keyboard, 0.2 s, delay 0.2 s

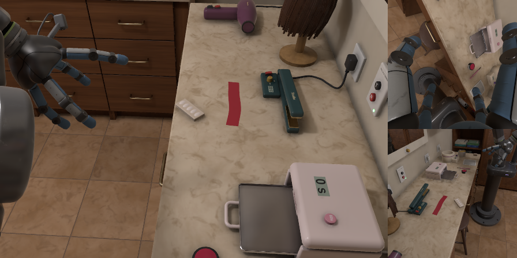R -208 438 536, 59 80 5, 28 -15 -95, 144, tips 0 -81 147, 105 0 136, 0 79 148, -68 0 152. Camera 691, 0 70 72, 100 0 0

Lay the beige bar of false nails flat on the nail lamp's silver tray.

> x17 thumb 0 5 0 middle 0 -5 0 ring 11 0 -1
